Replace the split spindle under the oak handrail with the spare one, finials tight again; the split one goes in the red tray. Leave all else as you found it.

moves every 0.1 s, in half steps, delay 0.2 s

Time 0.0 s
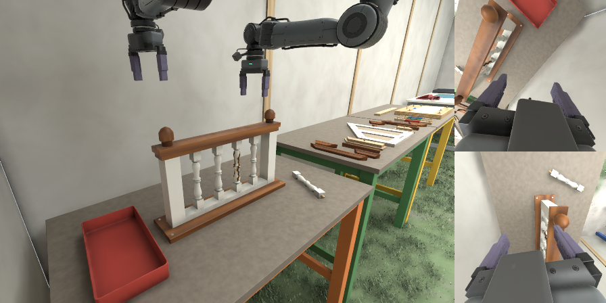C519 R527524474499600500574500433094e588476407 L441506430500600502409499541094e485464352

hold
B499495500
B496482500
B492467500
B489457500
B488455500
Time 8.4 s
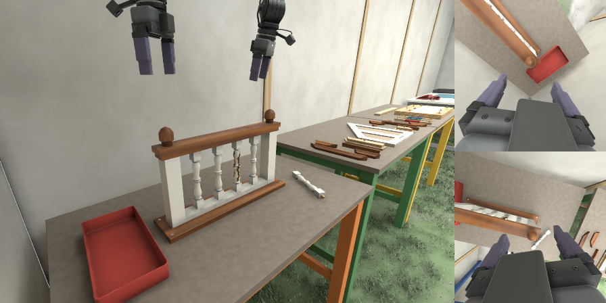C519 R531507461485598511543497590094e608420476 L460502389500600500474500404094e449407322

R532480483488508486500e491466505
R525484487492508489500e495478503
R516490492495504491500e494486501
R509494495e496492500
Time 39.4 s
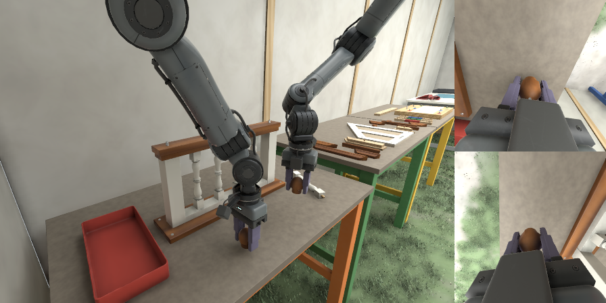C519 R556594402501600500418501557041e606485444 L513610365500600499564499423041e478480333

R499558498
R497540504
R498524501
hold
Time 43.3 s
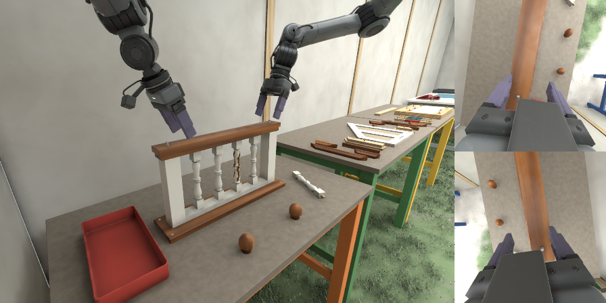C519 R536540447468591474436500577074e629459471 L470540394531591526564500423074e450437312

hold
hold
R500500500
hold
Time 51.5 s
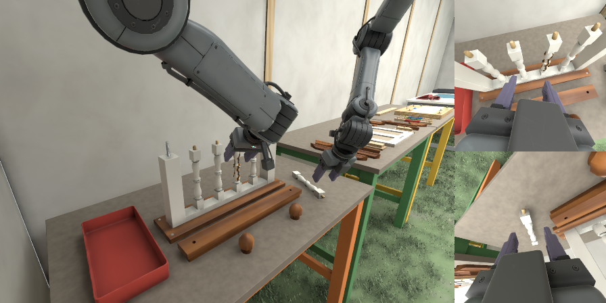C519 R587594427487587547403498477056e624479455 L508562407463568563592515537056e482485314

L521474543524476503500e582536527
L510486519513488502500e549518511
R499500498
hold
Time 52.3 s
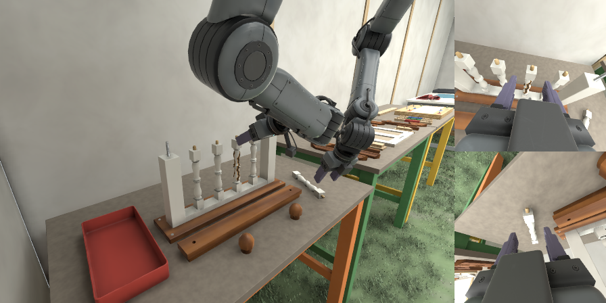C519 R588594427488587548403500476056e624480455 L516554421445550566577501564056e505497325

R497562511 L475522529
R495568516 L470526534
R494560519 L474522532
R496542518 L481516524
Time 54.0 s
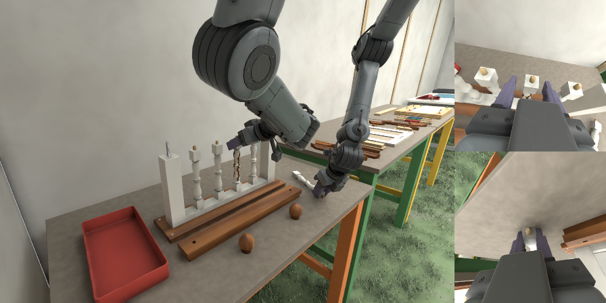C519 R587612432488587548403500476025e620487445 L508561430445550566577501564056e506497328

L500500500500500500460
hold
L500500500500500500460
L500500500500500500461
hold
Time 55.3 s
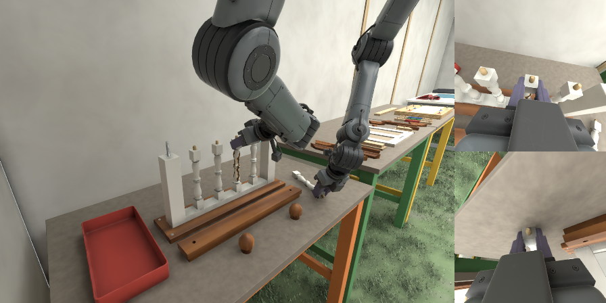C519 R587612432488587548403500476025e620487445 L508561430445550566577500564025e506497328

R489416513500522518500 L499462498
R481420528498546539500 L507470483
R471432540495568559500 L514486463e492500481
R468444546492578570500 L517494434499502503500e499502455
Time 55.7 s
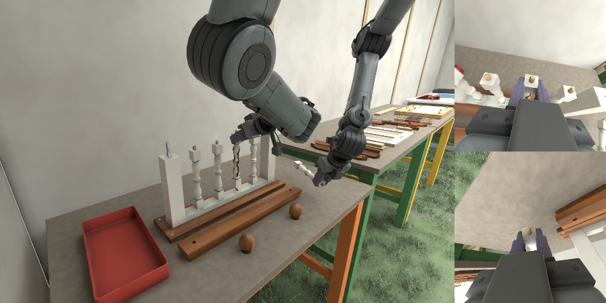C519 R585598433486586549402493483025e624480454 L508555430445551566577501564025e504497327

R463450546489578574500e517494507 L510492416496504505500e510504420
R461450538485574575500e547512487 L478496410488508511500e498494397
R466446534482572577500e570526470 L444500414482514516500e467476402
R466440534480570578500e559520471 L422500421479518520500
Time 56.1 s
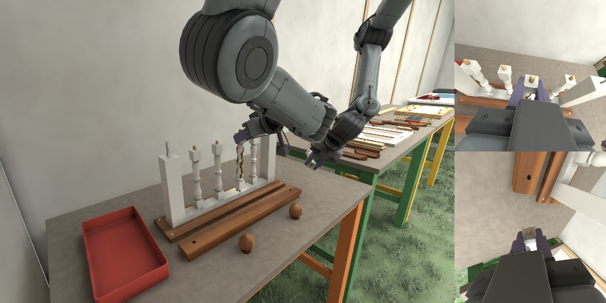C519 R578585443474579555422449537025e628476459 L511552417445551566578503562025e504497316

R461436529478568579500e536514479 L413500426477520521500
R460430519475564581500e522512482 L414502430474520520500
R461428507470562581500e527516474 L414504428474520520500
R452428494468558580500e541532449 L415504425476522519500
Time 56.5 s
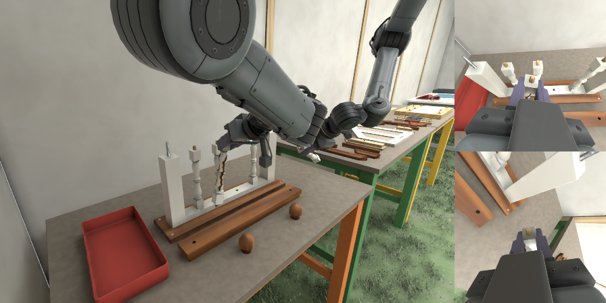C519 R571572450461570560490432572025e640479454 L496552399446554565583523550025e492489298

R435434480468552578500e540546422 L413504426476522519500
R423452461475538560500e514556407 L415506425471526522500
R413472446485524540500e484562397 L417512428467532527500
R408488437491514525500e466560392 L423524430456546537500
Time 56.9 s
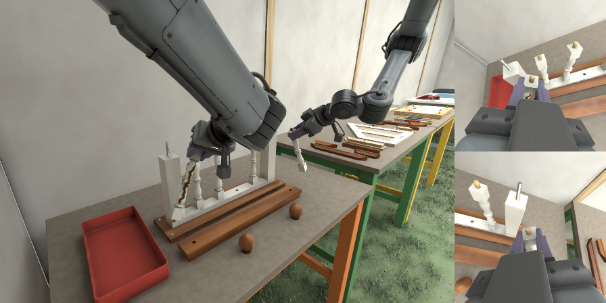C519 R560557449450558565557466574025e648485444 L477553383448558563585544530025e477473287

R410496432491508518500e457550387 L432534434445560545500
R412500431492506515500e445538396 L443542444439566548500
R412500436493508513500 L454546452439568548500
R408498449495506512500 L462546457439572548500
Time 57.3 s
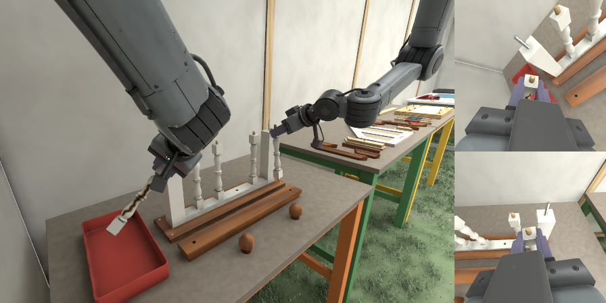C519 R540553436446552566573488568025e642498421 L460558368453565560571568483025e468457280

R406498468495504512500 L462546459441576547500
R413500503495502507500 L466548461444580543500
R425504528e439494505 L467550463444580541500
R451512531500500500500e456494512 L468556465448582539500
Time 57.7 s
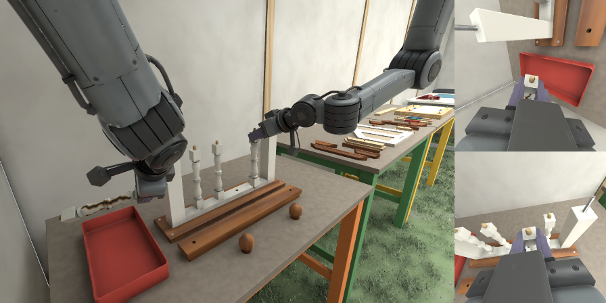C519 R520553425445549567577499564025e625502405 L451568358458574552519564425025e465453281

R476520519 L472564467452584537500
R492516506 L479574468456576532500
L485580481464564526500
R501500502 L491566491475548518500
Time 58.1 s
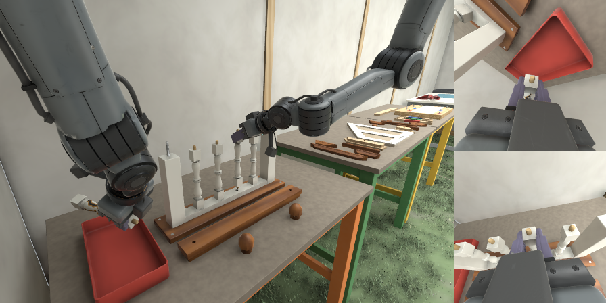C519 R509555430445550567577500564025e615501406 L444581350466582545452526416025e464454286

L495548494484532513500
L495526496492516506500
L499508498496504502500
hold
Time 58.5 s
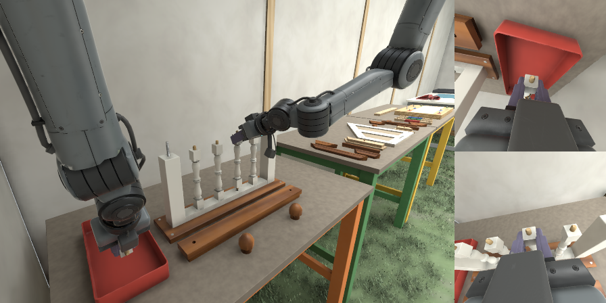C519 R508556430445550567577500564025e615501406 L441595347470586540421501438025e465463295

hold
hold
R498502501 L499518503500502500500
L497538506
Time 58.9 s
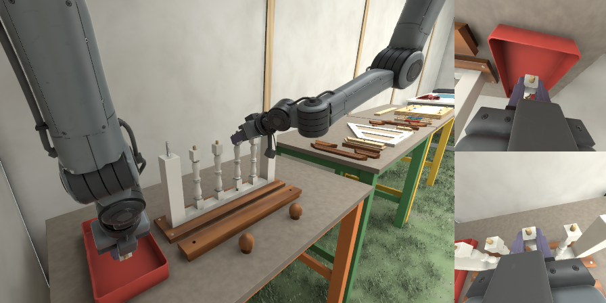C519 R508556430445550567577500564025e615501406 L441596346470587539420499440025e466464295

R498504501 L497554508503502501500
R500506500 L497560504501502502500
R502508499 L500546500500502500500
R500508500 L501528502
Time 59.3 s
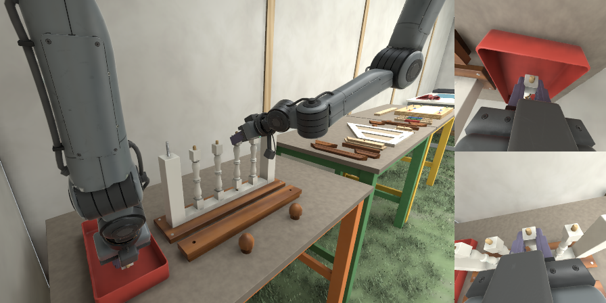C519 R508557430445550567577500564025e614501405 L440606347470586541419500441025e469471300

hold
L500502500
R500500500 L499500498
hold
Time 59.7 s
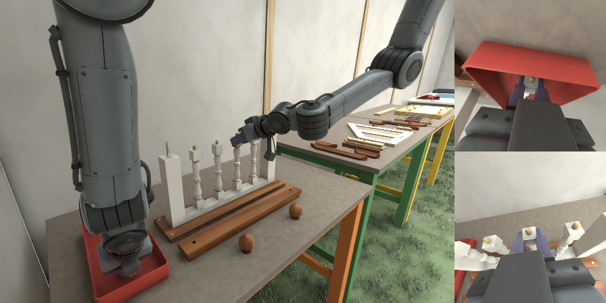C519 R508558430445550567577500564025e614501405 L440611348471587541419500442025e475477305

hold
R500506500
R500512500
R500512500
R500508500
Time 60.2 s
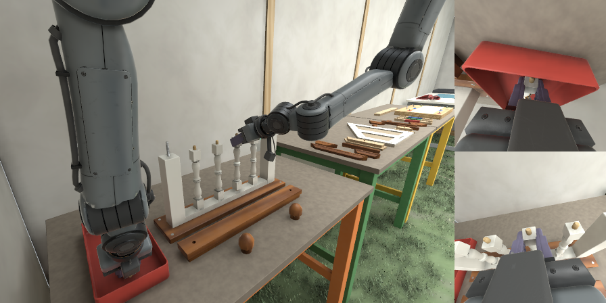C519 R508559430445550567577500564025e614501405 L440611347471587541419500442025e475478305

hold
hold
R502502499500500500531 L500500500500500500531
hold
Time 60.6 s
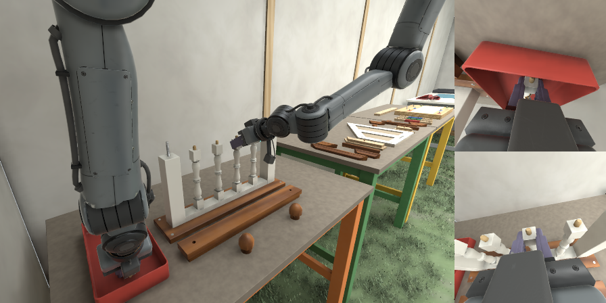C519 R508560430445550567577500564025e613501404 L440611347471587541419500442025e475478305

hold
hold
hold
hold
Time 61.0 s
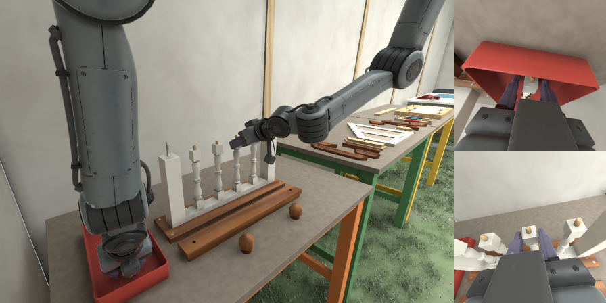C519 R508561430445550567577500564042e613501404 L440611347471587541419500442053e475478305

hold
hold
hold
hold
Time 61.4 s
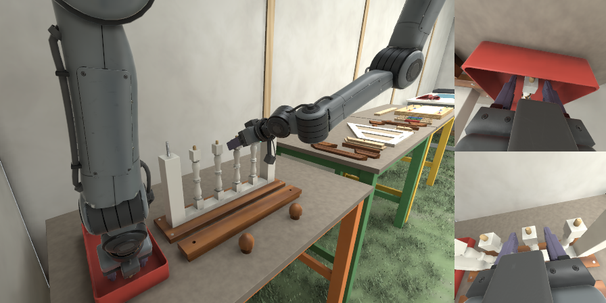C519 R508561430445550567577500564056e613501404 L440611347471587541419500442056e475478305

hold
hold
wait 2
R511490487 L503480494
R526480473499498498518 L508456489
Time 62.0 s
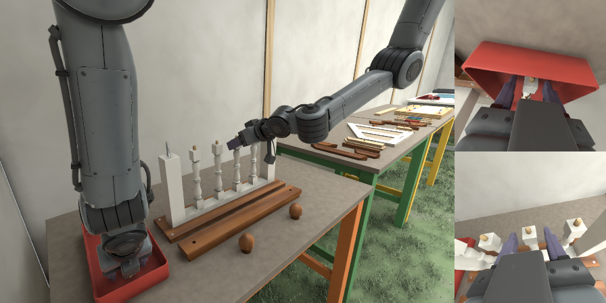C519 R508561430445550567577500564056e614501404 L440611347471587541419500442056e475478305

R548486459497486486500 L517430480501498497500e453428453
R564500459496472471500 L531416481502490490518
R567520476495458460500e581492568 L550430501505470470500
R562538490493448456500 L568456521511448451500
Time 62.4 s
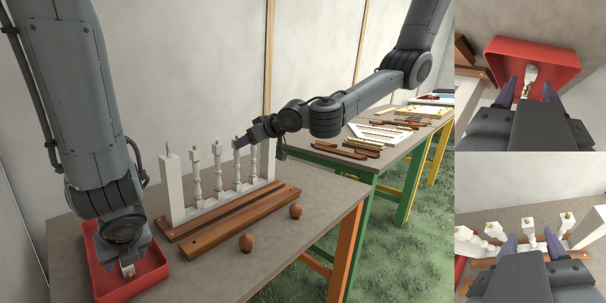C519 R516558424444555562572495569065e620501405 L443599344471587540420501440056e468468298

R560546502494442458500 L575476535509438443500
R557552502493438461500 L578488536504436439500
R553556502491436466500 L570496538499434442500
R552562504489436470500 L564502541494434446500
